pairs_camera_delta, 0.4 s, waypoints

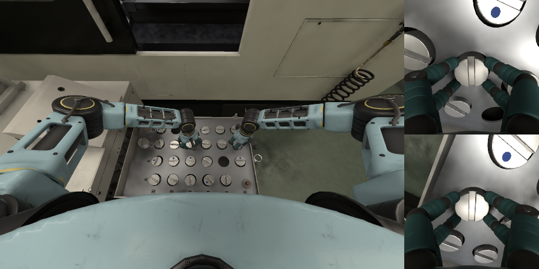R 192 48 715, 0 47 88, -85 46 -25, 31, tips 19 -23 131, 19 24 131, -19 25 131, -19 -24 131. L -62 46 717, 0 46 89, -94 30 -16, 32, tips 19 24 131, 19 -25 131, -19 -24 131, -19 24 131. Base. Head 0 62. Camera 697, 0 -47 -89

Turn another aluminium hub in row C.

R: position x=-1 y=+1 z=-2 rotation rx=+0.2 ry=-14.9 rz=-29.0 grip=-15 thumb thumb_x=+0 thumb_y=+7 thumb_z=-2 index index_x=+0 index_y=-12 index_z=-3 middle middle_x=+0 middle_y=-12 middle_z=-3 ring ring_x=+0 ring_y=+11 ring_z=-3 | L: position x=+1 y=+0 z=-2 rotation rx=+0.0 ry=+23.3 rz=+44.1 grip=-15 thumb thumb_x=+0 thumb_y=-5 thumb_z=-2 index index_x=+0 index_y=+10 index_z=-2 middle middle_x=+0 middle_y=+10 middle_z=-2 ring ring_x=+0 ring_y=-11 ring_z=-3 | base forward=+0 left=+0 turn_left=+0.0
